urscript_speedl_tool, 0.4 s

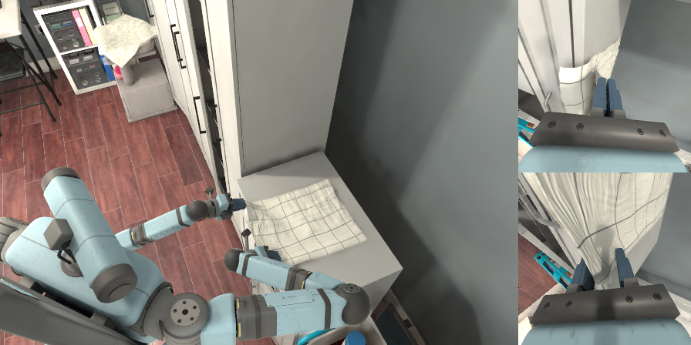R 33 1267 578, 71 64 29, 59 -77 25, 34. L -83 1235 794, 88 31 36, 29 -95 12, 2. Camera 2162, -1 79 61, 100 1 0

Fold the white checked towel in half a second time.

speedl(in_tool([-0.038, 0.002, -0.001, 0.00, 0.00, 0.00]), a=5) # right
rq_move(170) # right
speedl(in_tool([0.007, -0.044, 0.005, -0.03, 0.00, -0.02]), a=5) # left
rq_move(254) # left
